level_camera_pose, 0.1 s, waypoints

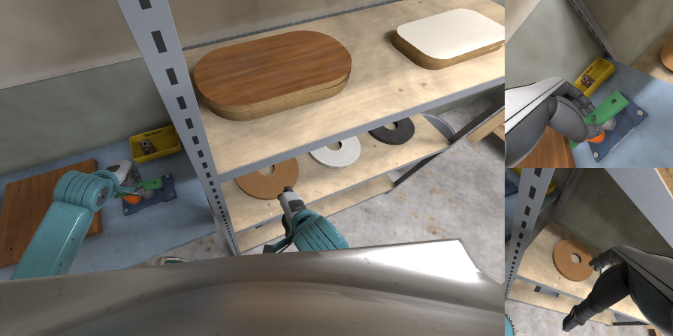R 88 575 177, 0 100 0, -9 0 100, 96, tips 15 -12 123, 21 106 124, 4 106 125. L -335 585 274, 0 100 0, 28 -1 -96, 24, tips 15 -26 124, 20 -65 125, 4 -65 125. Base. Camera 702, 0 87 50, 100 0 0
R522644294500600500491500600096t500500500i500500500m500500500 L416646319500600500528499404024t500500500i500500500m500500500 B500500500

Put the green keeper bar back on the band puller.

L412649324499600500538500407010t503470489i500520493m501509496
